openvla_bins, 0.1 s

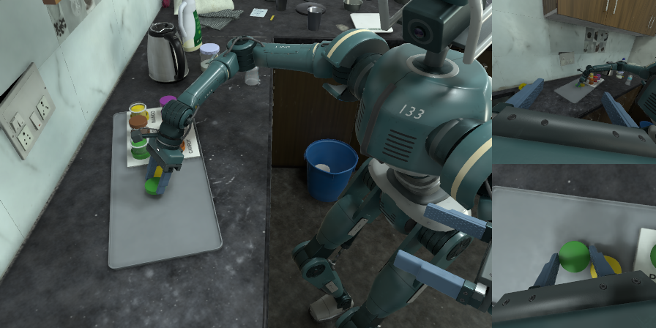R -248 51 1075, -36 84 40, -59 -54 60, 56. L 227 92 511, -79 -35 50, 61 -40 68, 110. Base. Camera 1652, -1 -74 -67

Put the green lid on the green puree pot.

123 112 131 128 134 133 125 128 128 128 128 128 128 255 128 128 128
